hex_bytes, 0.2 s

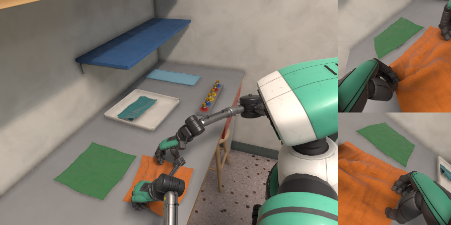R -40 734 708, -3 99 -10, -94 0 34, 42, tips 15 19 124, 21 75 125, 4 75 125, -13 76 122, -28 78 109. L -106 725 520, 1 99 12, 88 5 -46, 0, tips 15 -52 119, 22 -59 125, 4 -56 125, -12 -52 122, -28 -54 109. Base. Camera 760, -3 56 83, 100 5 0

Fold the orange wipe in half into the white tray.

8097F27F78238138057747FF7DE8008008258008008248008008238007FF818801800800800800800800FFF800800800800800800800800800800800800800800800800800800
